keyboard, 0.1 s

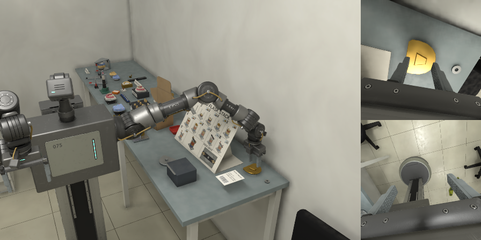R -505 689 876, 0 100 0, -90 0 -45, 110. L 376 983 1413, 10 99 7, 54 0 -84, 48. Base. Camera 1039, 0 46 89, 100 1 0

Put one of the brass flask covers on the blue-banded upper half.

L> f8 e1
